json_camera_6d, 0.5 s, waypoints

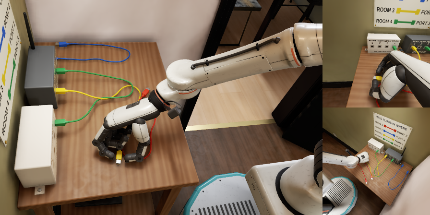R -118 148 779, -17 93 33, -98 -18 -2, 12, tips 24 43 154, 25 91 156, 9 62 105, -14 57 94, -30 55 84. Base. Camera 717, 16 -63 -76
{"arm": {"position": [-0.118, 0.148, 0.779], "rotation": [-0.044, 0.330, -0.943, -0.984, -0.179, -0.017], "gripper": 0.012, "thumb": [0.024, 0.043, 0.154], "index": [0.025, 0.091, 0.156], "middle": [0.009, 0.062, 0.105], "ring": [-0.014, 0.057, 0.094], "little": [-0.030, 0.055, 0.084]}, "base": [0.000, 0.000, 0.000]}

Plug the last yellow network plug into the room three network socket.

{"arm": {"position": [-0.121, 0.154, 0.787], "rotation": [-0.042, 0.334, -0.942, -0.982, -0.185, -0.022], "gripper": 0.012, "thumb": [0.025, 0.043, 0.154], "index": [0.025, 0.091, 0.156], "middle": [0.009, 0.062, 0.106], "ring": [-0.014, 0.057, 0.094], "little": [-0.029, 0.055, 0.084]}, "base": [0.000, 0.000, 0.000]}
